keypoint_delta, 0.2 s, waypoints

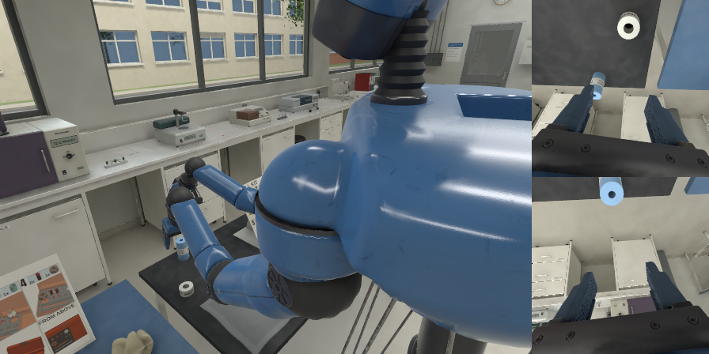R -381 557 1075, -52 79 33, -53 0 -84, 68. L -324 601 871, -25 90 36, -81 0 -58, 70. Base. Camera 832, -1 39 92, 100 3 0

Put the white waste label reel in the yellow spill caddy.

R500519500 L501519499499499501499499501 B500500500
